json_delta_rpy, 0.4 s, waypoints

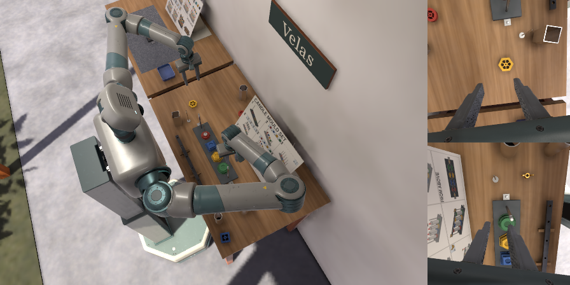R 419 -99 1046, 0 1 -100, -98 18 0, 34. L 444 421 1062, 0 0 -100, -100 -1 0, 60. Base. Camera 166 -588 2335, 15 43 -89, 90 -44 -6

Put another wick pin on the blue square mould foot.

{"right": {"position": {"x": 10.5, "y": -108.9, "z": -42.4}, "rotation": {"roll": -0.6, "pitch": 0.2, "yaw": -4.3}}, "left": {"position": {"x": 0.0, "y": -0.7, "z": -0.5}, "rotation": {"roll": 0.1, "pitch": 0.0, "yaw": 0.0}}, "base": {"forward": -0.1, "left": 0.1, "turn_left": 0.0}}
